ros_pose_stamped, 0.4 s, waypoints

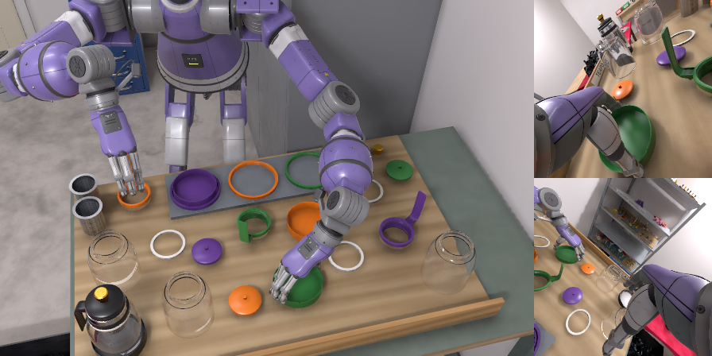R 540 -60 276, 1 0 -100, 91 42 1, 96, tips 15 -12 123, 21 106 124, 4 106 125, -13 107 122. L 644 288 36, 2 -3 -100, -60 80 -3, 96, tips 16 14 122, 21 -107 124, 4 -107 125, -13 -103 121. Base. Camera 1328 247 1125, -67 -2 -74, -3 100 0
right_pose: {position: {x: 0.5400, y: -0.0599, z: 0.2765}, orientation: {x: 0.538, y: 0.843, z: 0.002, w: 0.002}}
right_gripper: {position: 0.0960}
right_thumb: {thumb_x: 0.0150, thumb_y: -0.0121, thumb_z: 0.1231}
right_index: {index_x: 0.0211, index_y: 0.1057, index_z: 0.1242}
right_middle: {middle_x: 0.0040, middle_y: 0.1064, middle_z: 0.1253}
right_ring: {ring_x: -0.0125, ring_y: 0.1068, ring_z: 0.1216}
left_pose: {position: {x: 0.6443, y: 0.2881, z: 0.0364}, orientation: {x: -0.319, y: 0.948, z: -0.016, w: 0.005}}
left_gripper: {position: 0.0960}
left_thumb: {thumb_x: 0.0160, thumb_y: 0.0145, thumb_z: 0.1219}
left_index: {index_x: 0.0212, index_y: -0.1069, index_z: 0.1236}
left_middle: {middle_x: 0.0036, middle_y: -0.1066, middle_z: 0.1253}
left_ring: {ring_x: -0.0126, ring_y: -0.1028, ring_z: 0.1213}
base: {forward: 0.0000, left: 0.0000, turn_left: 0.000}

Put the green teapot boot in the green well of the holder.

right_pose: {position: {x: 0.5404, y: -0.0600, z: 0.2763}, orientation: {x: 0.538, y: 0.843, z: 0.002, w: 0.002}}
right_thumb: {thumb_x: 0.0149, thumb_y: -0.0120, thumb_z: 0.1231}
right_index: {index_x: 0.0211, index_y: 0.1056, index_z: 0.1243}
right_middle: {middle_x: 0.0039, middle_y: 0.1063, middle_z: 0.1253}
right_ring: {ring_x: -0.0126, ring_y: 0.1067, ring_z: 0.1216}
left_pose: {position: {x: 0.6199, y: 0.2910, z: 0.0889}, orientation: {x: -0.274, y: 0.961, z: -0.015, w: 0.004}}
left_gripper: {position: 0.0912}
left_thumb: {thumb_x: 0.0145, thumb_y: -0.0044, thumb_z: 0.1248}
left_index: {index_x: 0.0203, index_y: -0.0943, index_z: 0.1269}
left_middle: {middle_x: 0.0044, middle_y: -0.0985, middle_z: 0.1263}
left_ring: {ring_x: -0.0123, ring_y: -0.0984, ring_z: 0.1223}
base: {forward: 0.0000, left: -0.0002, turn_left: 0.000}
